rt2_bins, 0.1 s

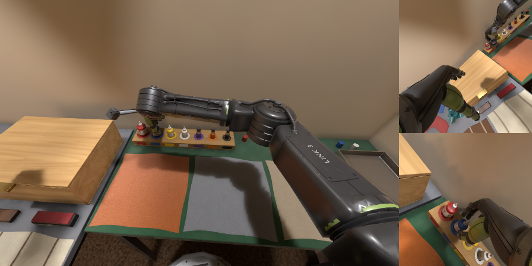R 575 99 73, 8 0 -100, 98 17 8, 37, tips 15 21 125, 24 72 125, 6 73 125, -10 41 66, -21 39 60. L 319 451 312, -1 0 -100, -94 34 1, 96, tips 15 12 123, 21 -106 124, 4 -106 125, -13 -107 122, -28 -104 102. Base. Head -8 45. Camera 102 -8 494, 70 -10 -71, -14 -99 0

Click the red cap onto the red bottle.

0 128 128 142 128 128 128 169 128 129 127 128 128 128 128 128 128 128 128 128 128 128 128 128 128 128 128 128 128 0 128 128 128 128 128 128 128 128 128 128 128 128 128 128 128 128 128 128 128 128
